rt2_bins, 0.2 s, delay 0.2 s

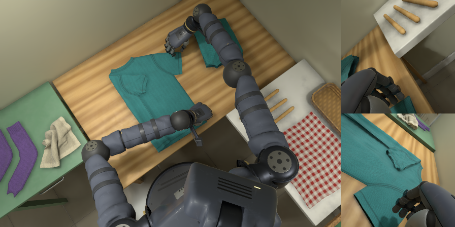R 668 -225 853, 0 2 -100, -2 100 2, 26, tips 15 26 124, 21 67 126, 4 67 126, -13 68 122, -28 70 110. L 342 -179 829, 0 -3 -100, -14 99 -3, 24, tips 15 -27 124, 21 -66 126, 4 -66 125, -13 -67 122, -27 -69 110. Base. Camera 145 68 1990, 23 -12 -96, -43 -90 0

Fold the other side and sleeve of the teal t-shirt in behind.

0 130 129 125 129 124 118 185 128 128 128 128 128 128 128 128 128 128 128 128 128 128 128 128 127 127 128 128 128 191 128 128 128 128 128 128 128 128 128 128 128 128 128 128 128 128 128 128
